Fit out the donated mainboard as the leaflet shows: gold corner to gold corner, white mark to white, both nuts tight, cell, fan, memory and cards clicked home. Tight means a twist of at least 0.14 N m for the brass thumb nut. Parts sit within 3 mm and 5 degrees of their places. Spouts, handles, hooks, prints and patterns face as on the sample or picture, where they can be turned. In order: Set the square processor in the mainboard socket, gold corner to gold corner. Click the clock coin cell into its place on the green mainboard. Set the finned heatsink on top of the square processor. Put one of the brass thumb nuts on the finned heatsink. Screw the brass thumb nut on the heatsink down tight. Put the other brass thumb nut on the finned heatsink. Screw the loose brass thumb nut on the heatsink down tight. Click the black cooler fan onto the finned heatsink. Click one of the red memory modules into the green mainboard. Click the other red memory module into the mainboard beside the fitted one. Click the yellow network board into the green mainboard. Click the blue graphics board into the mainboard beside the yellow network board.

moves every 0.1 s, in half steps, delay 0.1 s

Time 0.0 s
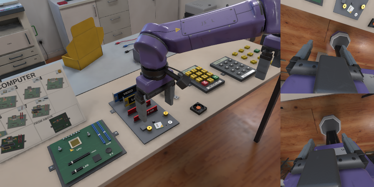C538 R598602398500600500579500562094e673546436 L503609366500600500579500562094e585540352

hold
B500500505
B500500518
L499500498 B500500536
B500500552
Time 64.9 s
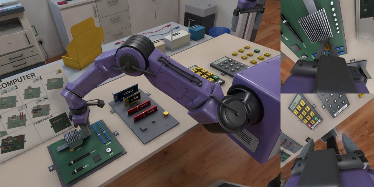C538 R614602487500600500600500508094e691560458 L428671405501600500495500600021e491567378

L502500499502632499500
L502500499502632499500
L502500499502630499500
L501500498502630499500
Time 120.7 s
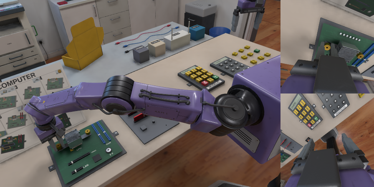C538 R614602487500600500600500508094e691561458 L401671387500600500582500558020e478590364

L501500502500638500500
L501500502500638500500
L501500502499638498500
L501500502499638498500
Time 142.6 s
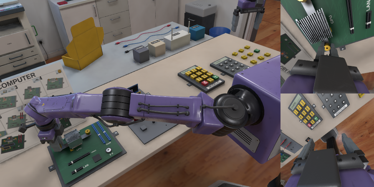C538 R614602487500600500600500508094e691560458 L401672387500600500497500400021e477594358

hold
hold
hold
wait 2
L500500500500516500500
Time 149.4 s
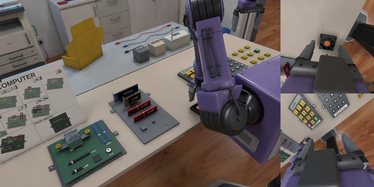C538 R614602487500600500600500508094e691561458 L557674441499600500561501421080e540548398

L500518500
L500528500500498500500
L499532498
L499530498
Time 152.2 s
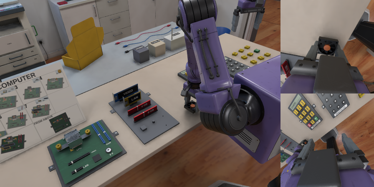C538 R614602487500600500600500508094e691561458 L547674437500600500561500421057e533547395

L378470460498502501500
L376474459
L376476459499504502500
L376480459
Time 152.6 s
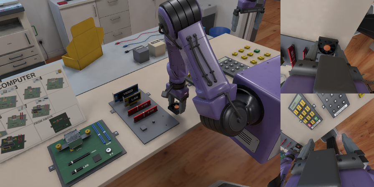C538 R614602487500600500600500508094e691561458 L527668431501600500561500421057e519545382

L376482459
L374484460
L374484460500502500500
L372484460
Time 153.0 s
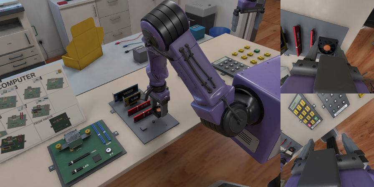C538 R614602487500600500600500508094e691561458 L506665424501600500560500420057e509546370

L372486460499502502500
L372486460499502502500e460528443
L374484460e464530446
L374484460499502502500e465534450
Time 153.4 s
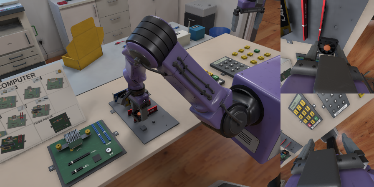C538 R614602487500600500600500508094e691561458 L484663417501600500559500419057e501551358

L371484458499502502500e467534459
L371486458
L372486460501502502500
L372490460
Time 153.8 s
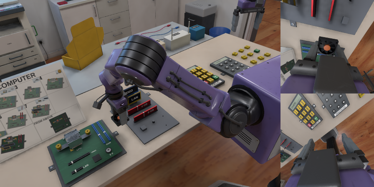C538 R614602487500600500600500508094e691561458 L463660410501600500558499418057e495557350

L372492460501502502500
L372496460499502502500
L372496460499502502500
L376500461499502502500
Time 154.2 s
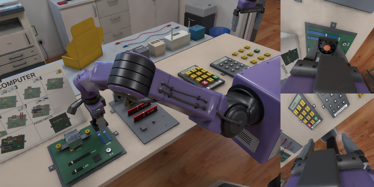C538 R614602487500600500600500508094e691561458 L441659404501600500556500417057e489564348

L383502463501502502500
L403506468
L424508476
L452508487
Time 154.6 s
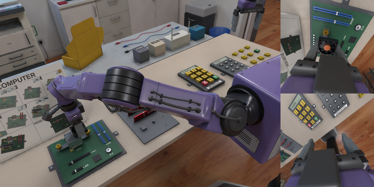C538 R614602487500600500600500508094e691561458 L421660397501600500555499417057e483574350

L476506495
hold
hold
hold
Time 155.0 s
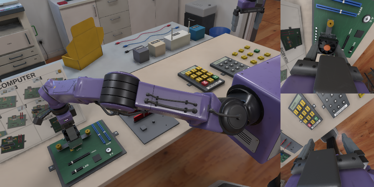C538 R614602487500600500600500508094e691561458 L415661395500600500555500417057e481578352

L500500500
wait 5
L500502500
L500506500
L500512500
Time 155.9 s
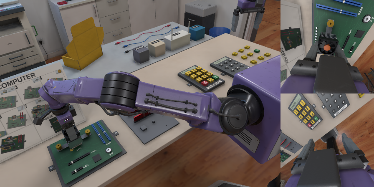C538 R614602487500600500600500508094e691561458 L415661395500600500555500417057e481578352

L500518500
L500518500
L500516500
L500510500
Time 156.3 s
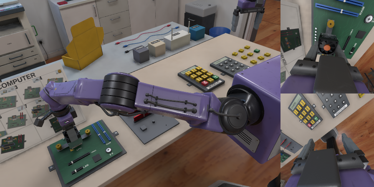C538 R614602487500600500600500508094e691561458 L415663395500600500555500417057e481579353

hold
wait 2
L500510500
L500516500
L500522500
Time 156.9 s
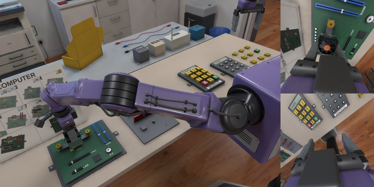C538 R614602487500600500600500508094e691561458 L415664396500600500555500417057e481579353

L500530500e495516497
L502534499
L501538498
hold
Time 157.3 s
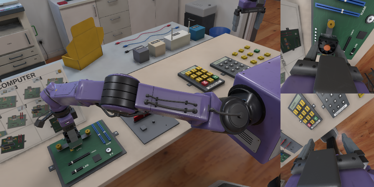C538 R615602487500600500600500508094e691560458 L415665396500600500555500417057e480581353

L501540498
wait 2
L501528498
L501518498
L502508499
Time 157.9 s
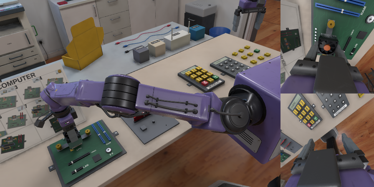C538 R615602487500600500600500508094e691561458 L415665396500600500555500417057e480581353

L502498499
L502496499
hold
hold
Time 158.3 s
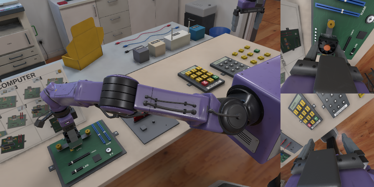C538 R614602487500600500600500508094e691561458 L415665396500600500555500417057e481580352

hold
L502496499500502500511
hold
hold
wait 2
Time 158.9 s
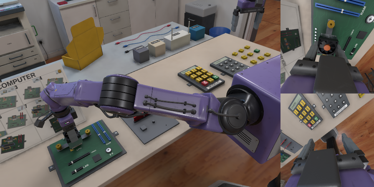C538 R614602487500600500600500508094e691561458 L415664396500600500555500416068e481580352

hold
hold
hold
hold
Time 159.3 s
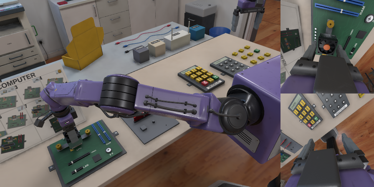C538 R614602487500600500600500508094e691561458 L415664395500600500555500416068e481580352

L500496500
L502490501
L507478504
L519468509
L541464519
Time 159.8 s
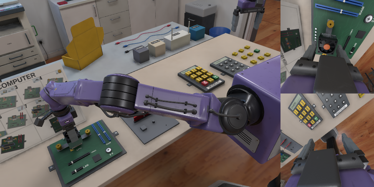C538 R614602487500600500600500508094e691561458 L415663396500600500555500416068e481579352

L567468531
L592480544
L609490552500500500466
L618500555e530450502
